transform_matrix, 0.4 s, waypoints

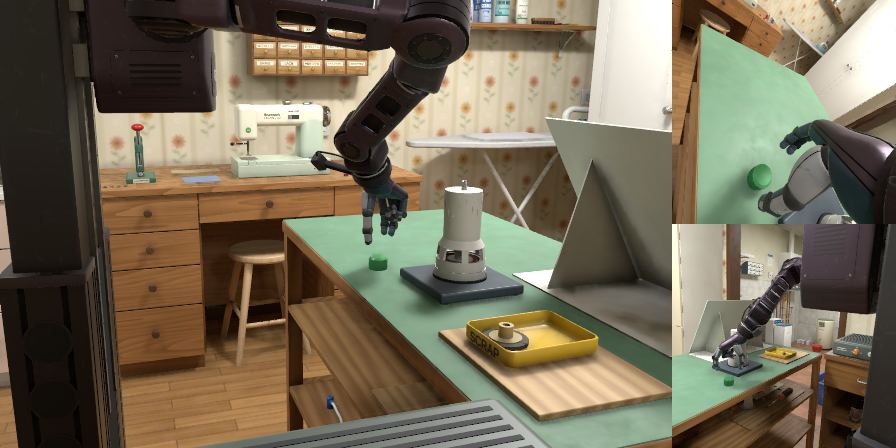R 395 50 64, 0 -1 -100, 68 73 -1, 60, tips 13 3 104, 20 76 106, 6 76 105, -9 33 55, -18 33 50. Base. Camera 93 -977 334, 21 95 -23, 98 -21 0
matrix: -0.729 0.684 -0.001 0.395 0.684 0.729 -0.007 0.050 -0.004 -0.006 -1.000 0.064; gripper: 0.060; thumb: 0.013 0.003 0.104; index: 0.020 0.076 0.106; middle: 0.006 0.076 0.105; ring: -0.009 0.033 0.055; little: -0.018 0.033 0.050
base: 0.000 0.000 0.000

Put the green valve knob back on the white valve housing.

matrix: -0.730 0.684 0.000 0.395 0.684 0.730 -0.007 0.052 -0.005 -0.006 -1.000 0.022; gripper: 0.049; thumb: 0.013 0.010 0.105; index: 0.020 0.070 0.106; middle: 0.006 0.069 0.106; ring: -0.009 0.034 0.055; little: -0.018 0.033 0.051
